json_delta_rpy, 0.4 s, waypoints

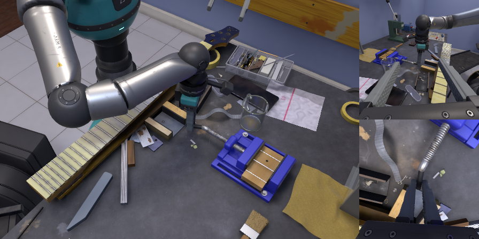R 368 -88 29, 0 0 -100, 36 -93 1, 12. L 299 173 215, 29 -94 -17, -93 -31 18, 80. Camera 664 -551 719, -37 51 -77, 81 58 0

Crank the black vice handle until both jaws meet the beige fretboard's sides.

{"right": {"position": {"x": 0.0, "y": 10.6, "z": -12.0}, "rotation": {"roll": 0.6, "pitch": 0.4, "yaw": -14.8}, "grip": 0.13}, "left": {"position": {"x": 0.0, "y": 0.3, "z": 0.1}}}
